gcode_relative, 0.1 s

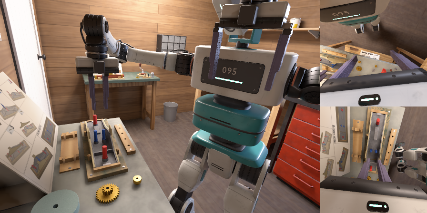R 444 -325 184, 1 0 -100, -91 41 -1, 28. L 295 75 336, 0 0 -100, 0 100 0, 128. Base. Camera 762 204 422, -73 -58 -36, -64 76 6

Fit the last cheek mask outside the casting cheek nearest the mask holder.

T1 G91 G1 X-5.9 Y2.9 Z8.5
